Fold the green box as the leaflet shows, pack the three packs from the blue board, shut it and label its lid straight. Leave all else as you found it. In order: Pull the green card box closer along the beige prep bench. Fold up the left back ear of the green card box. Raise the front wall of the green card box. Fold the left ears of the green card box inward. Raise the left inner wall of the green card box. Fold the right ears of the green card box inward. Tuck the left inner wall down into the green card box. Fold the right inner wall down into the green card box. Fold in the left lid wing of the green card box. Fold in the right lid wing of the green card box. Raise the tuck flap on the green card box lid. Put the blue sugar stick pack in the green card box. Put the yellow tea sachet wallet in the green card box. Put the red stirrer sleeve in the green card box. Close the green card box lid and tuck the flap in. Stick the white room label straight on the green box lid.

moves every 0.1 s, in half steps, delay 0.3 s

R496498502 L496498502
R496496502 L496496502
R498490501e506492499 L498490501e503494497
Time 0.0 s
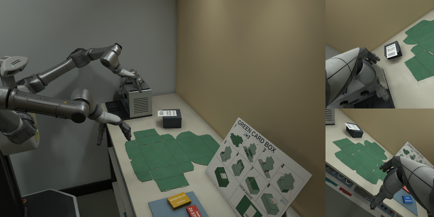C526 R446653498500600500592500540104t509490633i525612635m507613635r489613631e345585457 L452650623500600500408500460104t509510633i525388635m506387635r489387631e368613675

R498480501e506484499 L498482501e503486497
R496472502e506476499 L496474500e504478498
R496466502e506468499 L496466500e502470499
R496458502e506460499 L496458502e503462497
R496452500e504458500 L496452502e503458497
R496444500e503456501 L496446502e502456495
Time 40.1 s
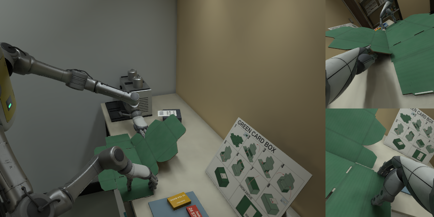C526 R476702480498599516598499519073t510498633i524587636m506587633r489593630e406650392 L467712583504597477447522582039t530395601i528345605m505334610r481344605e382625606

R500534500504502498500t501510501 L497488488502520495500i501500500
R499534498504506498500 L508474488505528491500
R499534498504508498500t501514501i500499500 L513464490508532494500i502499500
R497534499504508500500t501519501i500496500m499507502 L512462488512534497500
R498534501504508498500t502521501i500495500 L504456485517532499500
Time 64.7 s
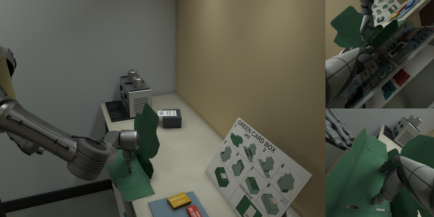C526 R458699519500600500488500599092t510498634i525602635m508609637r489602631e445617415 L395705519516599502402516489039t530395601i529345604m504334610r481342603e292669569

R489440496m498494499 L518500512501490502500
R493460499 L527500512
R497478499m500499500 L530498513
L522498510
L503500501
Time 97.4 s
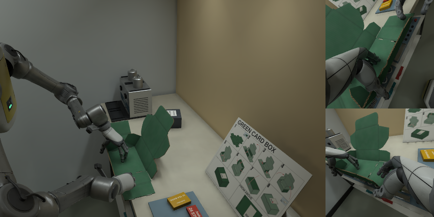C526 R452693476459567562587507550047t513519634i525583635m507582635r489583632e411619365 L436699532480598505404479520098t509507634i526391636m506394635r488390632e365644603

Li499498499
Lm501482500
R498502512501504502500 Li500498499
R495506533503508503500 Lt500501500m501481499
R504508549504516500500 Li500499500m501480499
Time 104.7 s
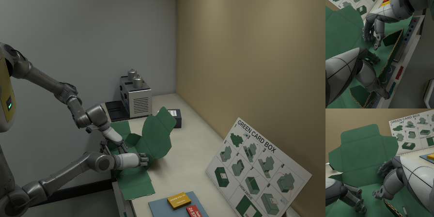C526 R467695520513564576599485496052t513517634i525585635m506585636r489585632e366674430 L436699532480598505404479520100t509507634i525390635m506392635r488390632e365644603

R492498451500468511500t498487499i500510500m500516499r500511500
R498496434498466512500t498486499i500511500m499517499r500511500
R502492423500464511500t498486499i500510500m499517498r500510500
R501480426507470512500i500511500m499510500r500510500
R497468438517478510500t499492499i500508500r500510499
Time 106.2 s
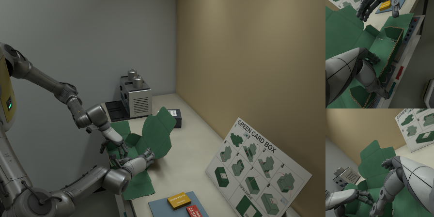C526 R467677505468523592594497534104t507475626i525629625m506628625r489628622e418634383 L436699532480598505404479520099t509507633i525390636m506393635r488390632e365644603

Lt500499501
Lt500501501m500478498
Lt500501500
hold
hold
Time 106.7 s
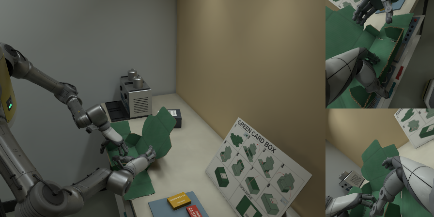C526 R467677508467517593594498534104t507475626i525628625m506628625r489629621e420634385 L436699532480598505404479520100t509507634i525390636m506392635r488390632e365644603

R503508501503500501500 L498522510501510513500
R504522500508500503500 L498522516501524513500m500478497e517472519
R489524496511500504500 L499522522502534510500
R463514490510500502500 L500522524502538510500t500499500m500478497
R449508487506500499500 L497522519502530510500
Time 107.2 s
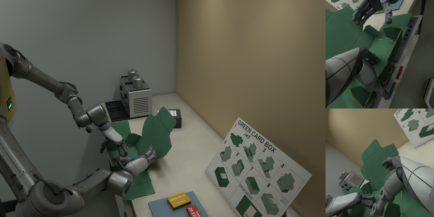C526 R467679508467514593594498534104t507475626i525628625m506628625r489629621e421634387 L436699533480598507406479528100t509508634i525390636m506392635r488390632e366641605

R450508489506500498500 L497522512
R465512495506500493500r497498501 Li500501500m499479498
R484514498506500489500
R494516501506498484500 Lm499481498
R496516502506498484500r497499501
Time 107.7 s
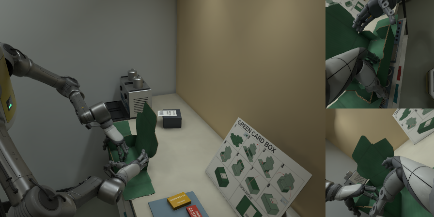C526 R457681505467509594594493533104t507475626i525628625m506628625r491630621e414638384 L436699536482598511413479545101t509507634i525390635m507390634r488390632e367636609

R498514501504500485500r496499502 Lm499481499
R498514501503500488500
R498512501503500492500r496498501 Lm499482499
hold
Lt500501500
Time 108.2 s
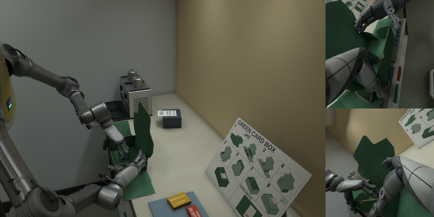C526 R456685505468509594592477533104t507475626i525628625m506628625r490630622e414641387 L436699536482598511413479546100t509507634i525391635m507391635r488390632e367636609

hold
Rt500501500m500501500r496498501
R504504500t501504501i500496503m500497503r498496503
R507506501498500505500t501505502i500495504m500496504r499495504 Lt500499500m499482499
R508508503497500508500i500495504m500495504 Lm499483499
R508510503t500505502i500498501m500499500 Lt500499500
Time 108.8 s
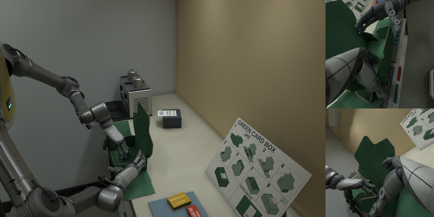C526 R456685505469508595591475532104t507476626i525628625m506628625r490628622e414641388 L436699536483598511413480546102t509509633i525391635m507391635r488390632e367636609

R505512502t500513504i500493502m500497500
R503512501t500522505i500489503m499494501 Lm498483499
R503512501t499523504i499488503m499493501r495494504 Lt500499500
Rt499490496i500506499m499501501r496498501 Lt500500501
Rt498485494i500510497r495498501 L498522505503500512500
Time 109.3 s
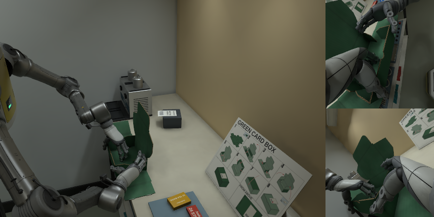C526 R457686505469508595591476532104t508486630i525619630m508623628r494625624e415641389 L436699536483598511413480546100t509507633i525391635m507391635r488390632e367636609

R505508502498500505500t498483494r494499500 Lm499485500
Rt499493498r493498501
Rt500499500r492498501
Rt500502501r491498501 Li500501500m500492500
Rr490498501 L496506506i500505500m500503501r500503500
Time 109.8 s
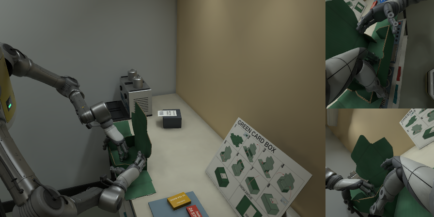C526 R457686506468508595591475533104t507478627i525622629m508623630r495624625e415642389 L437699536482598510414480546101t509508634i525391635m506390635r488390632e367636609

Rr490498501 L495486504i500508500m500508500r500507500
Rt500501500r489498502 L496452502i500509500m500513501r500510500
Rr488497502 L496416500i500510500m500511500r500510500
Rt500499499m498499500r487498502 L493398499i500510500m500509500r500510500
Rt499506502i500496501m499497500r492496503 L493394499503500501500i500511500m500509500r500510500
Rt499512504i500493502m499495501r495493505 L503414497501492491500i500505500m500510500r500511500e520466511
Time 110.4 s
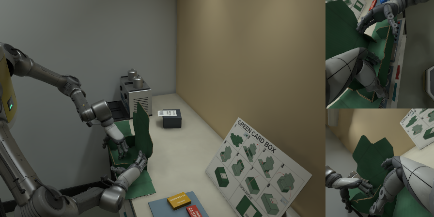C526 R458686506468508595591475533104t508480627i525622629m508623630r495624624e415642389 L436692536479597511414476545091t509507634i525401636m506400635r488399632e370632611

Rt499511504i500495502 L512446493498482481500i500504500m500505500r500504500
Rt499507502i500497502m499497502r494493504 L518470490499476477500i500503500m500505500r500504500
Rt499502500i500500501m499499501r494494503 L519482489498474475500t500484502i500508499m500503499
Rt499499499i500501500r494494503 L520486491499474472500t500499500i500501500m500501500r500501500
Rt499498499i500501500m499500501 L519488489499474472500t500499499i500499500m500501500r500501500
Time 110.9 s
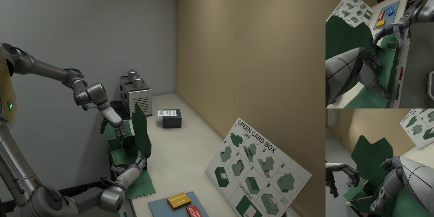C526 R458686506468508595591475533104t509487630i525616631m508618631r495621627e415642389 L437672534486599510409484538079t509507634i525412636m506412635r488413632e372628613

Ri500501500 L519488489499474472500t500501498i500498500
Rt499498499i500501500m498501500 L519488489498474470500t501494499
Rr493496502 L519488489498474470500t501491500
L519490489499474472500t502490500
L519488488499474472500t502489500
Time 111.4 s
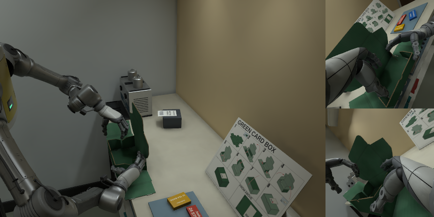C526 R458686506469508595591475532104t508485629i525618631m508617632r495618629e415642389 L444668531509599508401507514069t510501634i525415635m506415635r488415632e370638605

Ri500501500 L519488488499474472500t501494500e500528461
L519490488499474472500t501494500e502526460
Rt500499500 L521490489499474472500t501486499i500508499m500504499e503526457
L521490489499474472500t500499500i500500501m501500500e504526455
L521490489499476472500t500501500e509522455
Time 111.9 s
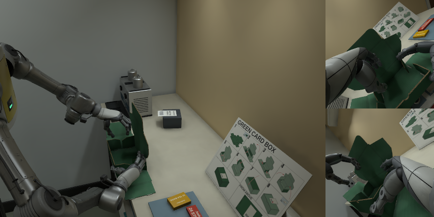C526 R458686506469508595591475532104t508483628i525619631m508618632r495618629e415642389 L450665528531594511406532490056t512487634i525415635m506415635r488415632e369646595

L539492499499482478500t499504501e516508467
L560494513500488485500m500499500e525492483
L571498524i500500499e527482497
L568504525i500500499e525480502
L556506524e521482504
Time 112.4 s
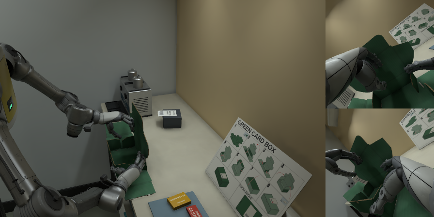C526 R458686505469508595591475532104t508482628i525619631m508618632r495618629e415642389 L459662527548586518419551472052t513483634i525416636m507415635r488415632e373650585

L541508519e515486504
L509504507m499498501
L471496493m499498501
L437488490503502501500
L417486499506506504500e469510524
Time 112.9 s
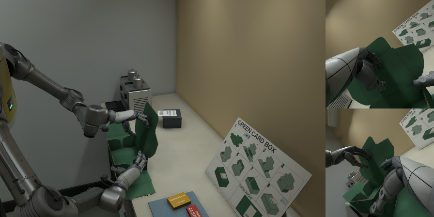C526 R458686506469508595591475532104t508481628i525619631m508620631r495623628e415642389 L474663532549585519420553471051t513483634i525416635m507416635r488415632e377646586

L422486527514514507500m500499500e465490556
L440492558522522510500e463470586
L453494577525524513500m501500500e460454600
L452494582525526513500e457444601
L452492580525526513500e451436599
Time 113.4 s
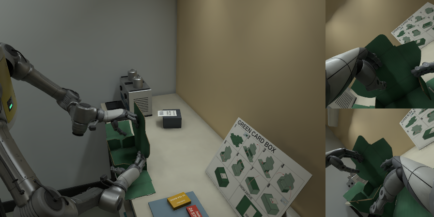C526 R458686505469508595591475532104t508481628i525619631m508618632r495618629e415642389 L458660534549585521417553481052t513483634i525416635m506414636r488415632e368646597

L451494578525526513500e446430593
L454494576525526513500e444424587
L457498577525526513500e443420579
L463506575525526513500e445420569
L468512573525524513500e447424558
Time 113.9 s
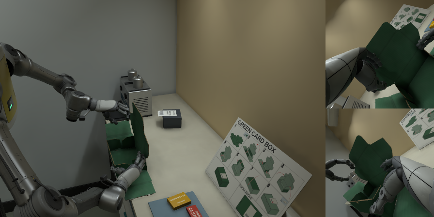C526 R458686506469508595591475532104t508481628i525619631m508618632r495618629e415641389 L445659555545584530411544513052t513483634i525416635m507414636r488415632e355629622

L473518568525524513500e451428547
L475522568525526513500e454430539
L476524567525526513500e458434533
L476524567524526511500e463438525
L478522564524524511500
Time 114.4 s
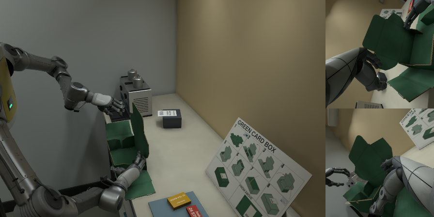C526 R458686506469508595591475532104t508481628i525619631m508618632r495618629e415642389 L436661574544580540414527543052t513483634i525416635m507414636r488415632e341609636

L478522564523524512500
L481518552520520511500
L486514539514514507500
L493508520509508505500
hold
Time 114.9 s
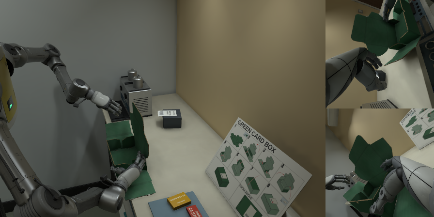C526 R458686506469508595591475532104t508481628i525619631m508618632r495618629e415642389 L430668592546575547424505565052t513483634i525416635m507415636r488415632e331595642

hold
L499498498
hold
hold
hold
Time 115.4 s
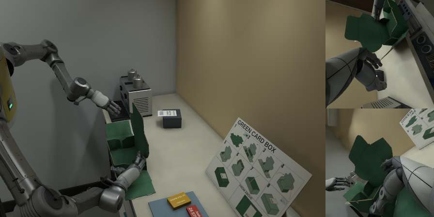C526 R458686506469508595591475532104t508481628i525619631m508618632r495618629e415642389 L429669596546574549428500569052t513483634i525416635m507415636r488415632e330593642

L497498499
hold
L499498498
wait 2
Ri502509496
Ri502511494
Ri502511494
Ri501511493
Ri500507496
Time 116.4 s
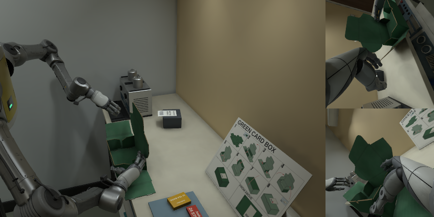C526 R458686506469508595591475532104t508481628i526624629m508618632r495618629e415642389 L429669595546574549428500569052t513483634i525416635m507415636r488415632e330593642

Ri500505497
hold
hold
hold
Ri501504496
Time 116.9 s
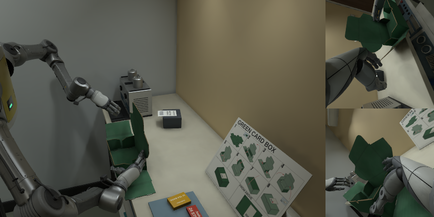C526 R457686506469508595591475532104t508481628i527636622m508618632r495618629e415642389 L429669595546574549428500569052t513483634i525416635m507415636r488415632e330593642

hold
hold
Ri500506495
Ri500509493
Ri500510492
Ri499510492r493494502
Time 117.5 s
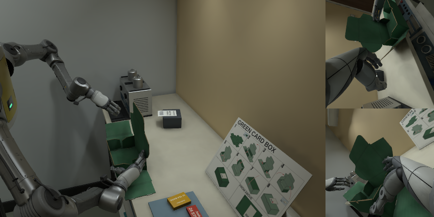C526 R458686506469508595591475533104t508481628i528637620m508618632r495618629e415642389 L429669595546574549428500569052t513483634i525416635m507415636r488415632e330593642

hold
hold
hold
hold
L502518499501502497500
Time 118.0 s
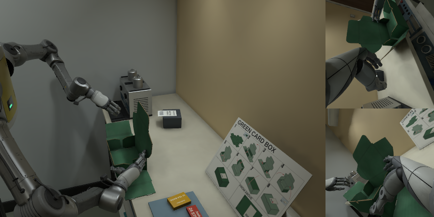C526 R458686506468508595591475533104t508481628i528644615m508619631r495620628e415642389 L429669595546574549428500569052t513483634i525416635m507415636r488415632e330593642

L507540501503504497500
L512562502506506493500
L514574503508508492500e504566483
L514580498508510492500e505566481
L518570490506510493500
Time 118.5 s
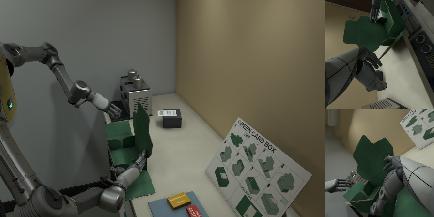C526 R458686506469508595591475533104t508481628i528645615m508619631r495620628e415642389 L430676596550572549429500571052t513483634i525416635m507415636r488415632e330600641

L519542468505512496500
Ri502505494 L521512447504512498500
L523488438501512502500m500499499
L523474438501514502500m501499499
Ri502509491 L520464446500516500500e544478501
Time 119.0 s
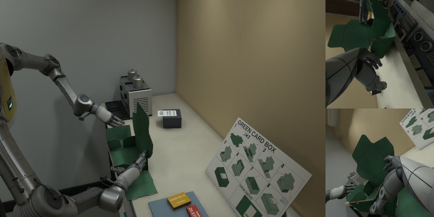C526 R458686506469508595591475532104t508481628i528647613m508619631r495620628e415642389 L436690591558567547437500577051t513483634i525416635m506416636r488415632e334614636

Ri500509491 L520458450500518500500m501499500e542472501
Ri499508491 L521462452500518500500e539476500
L521470452500520500500
L518478460500518500500
L513486470500516500500
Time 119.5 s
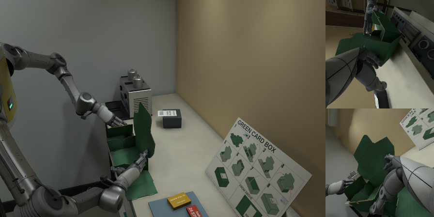C526 R458686506469508595591475532104t508481628i531653606m508619631r495621628e415642389 L442681576564567538449500586052t513483634i525416635m507415635r488415632e344609636

L508492483
hold
Li500499501
hold
L500500496
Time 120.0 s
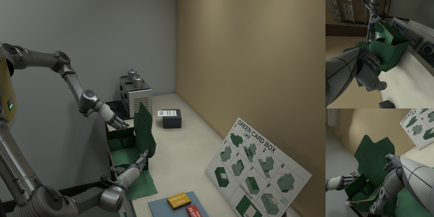C526 R458686506469508595591474532104t508481628i530654604m508619631r495621628e415642389 L445678569568567531458500591052t513483634i525416635m507415635r488415632e349607635

L505502481500504500500i501499500
L508504464500508500500
L513506449501508502500
L515510444501508502500
L514512446500508500500i500498500
L510512457500508500500i501495500
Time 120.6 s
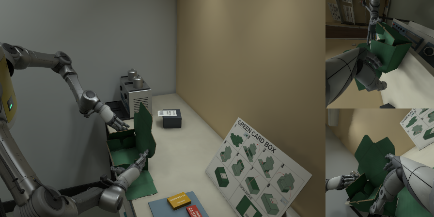C526 R458686506469508595591474532104t508481628i530654604m508619631r495621628e415642389 L447679564569567528461500592052t513483634i525416636m507415635r488415632e354609633

L505508476i501494500
Ri498497504r495495502
Ri497496505r496495502 Li501495500
Ri495496505
Ri495496504
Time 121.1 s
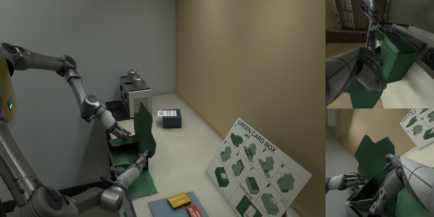C526 R458686506469508595591474532104t508481628i530654604m508619631r495621628e415642389 L450681554570567525467500594052t513483634i525416635m507415635r488415632e360612629

Ri495499501r495495502
R500498500500500500500i498502497
Ri500507493r497497502
Ri505508491r498497501 Li501498500
Ri507508491 Li501499500
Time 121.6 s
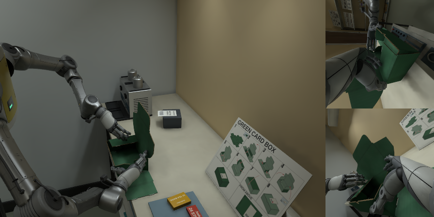C526 R458686506469508595591474532104t508481628i526648611m508619631r495620628e414642389 L450681554570567525467500594053t513483634i525414635m507415635r488415632e360612629

Ri508506492
Ri506503496
R497504499498500505500i501499501r498496502 L496496506i500500501
R495508498496498511500i494494507r497496502 L492492521500496500500
R494510496494498511500i490493508 L492494521i500502501
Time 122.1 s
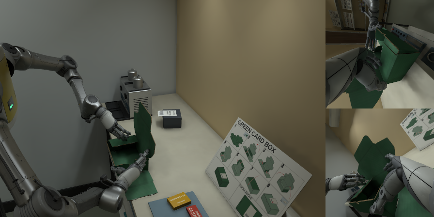C526 R458686506469508595591473532104t508481628i534656602m507619631r494621628e414642389 L450681554570567525467500594053t513483634i525413635m507415635r488415632e360612629

Ri491494507r496496502 L501504497500500500500i500502500
Ri491496504r497497501 L507510482500504500500i500502500
R500508500i493500500 L506506484i500501499
Ri496506494 L500502496
Ri502509491
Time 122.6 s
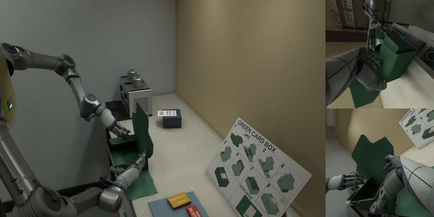C526 R457686505469509595592476533104t508482628i527648611m508619631r495621628e414641388 L449680555570567525466501594052t513483634i524415636m507415635r488415632e359612629

R498498501500500500500i507508491 L498498501i501500500
Ri510508492r497498501
Ri510507491
Ri507504495r499498501 Li501500500
Ri501501497
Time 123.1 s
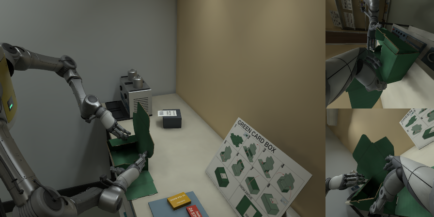C526 R457686505469509595591474532104t508482628i528653606m508619631r494622627e414642388 L450681554570567524467501594052t513483634i524416635m507415635r488415632e359612629

Ri494499501
R498504501498500505500i491496504 L495498509500498500500
R498508501497500508500i490492508r498498501 L492494523500496500500i501499501
R498508501497498508500i491493507 L494496516
Ri492496504 L502506490502502499500
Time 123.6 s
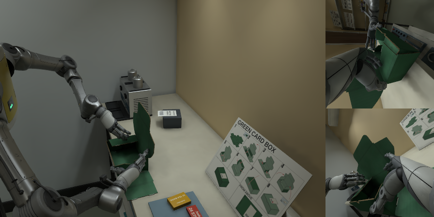C526 R457686505469509595591475532104t508482628i533656602m508619631r495622627e414642388 L450681554570567525466501594052t513483634i525416635m507415635r488415632e358612630

Ri497497504r497498501 L507510480
R500508500498500505500i503499502 L505506487
R499506498i509502499
Ri509507493 Li501499500
Ri510508491
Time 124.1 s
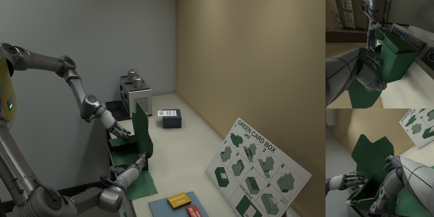C526 R457686505468508594591476533104t508482628i523647612m508619631r496622627e415642388 L449681554570567525466500594052t513483634i525416636m507415635r488415632e359613629

Ri506508491r498499501 Li500498499
Ri501508491
Ri493507492
Ri492503496
Ri491499501
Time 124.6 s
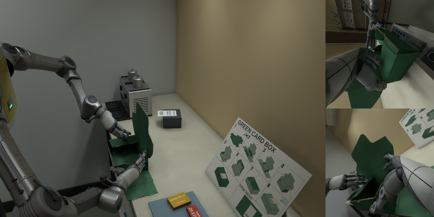C526 R457687505468508594591476533104t508482628i536653605m509620631r497623627e415641388 L450681554570567525466500594052t513483634i525416635m507415635r488415632e359613629

Ri491495505r498498501 L501506497t500497500i500502501m499502501r500503500
Ri491492508 L507520497500498500500t501494500i500505501m499506501r500507500
R498506501i494492508 L513532499500496500500t502491500i500508501m500509500r500510500
Ri500495506 L511540504t502489500i501510500m500510500r500511499
Ri507499502 L507542510t502490500i501507500m500506500r500506500
